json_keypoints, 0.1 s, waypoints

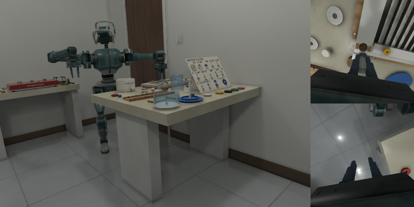R 441 -330 912, 0 0 -100, -15 99 0, 36. L 521 400 845, 0 0 -100, -34 94 0, 17. Base. Camera 2368 -302 1055, -92 31 -22, 33 94 -6
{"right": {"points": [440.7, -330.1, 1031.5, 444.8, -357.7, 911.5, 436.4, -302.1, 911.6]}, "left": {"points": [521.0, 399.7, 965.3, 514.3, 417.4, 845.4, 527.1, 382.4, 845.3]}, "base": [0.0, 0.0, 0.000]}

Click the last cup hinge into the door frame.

{"right": {"points": [440.7, -330.0, 1031.6, 444.7, -357.7, 911.6, 436.4, -302.1, 911.6]}, "left": {"points": [521.4, 400.5, 956.4, 518.0, 410.4, 836.5, 524.9, 391.3, 836.4]}, "base": [-0.1, 0.2, 0.000]}
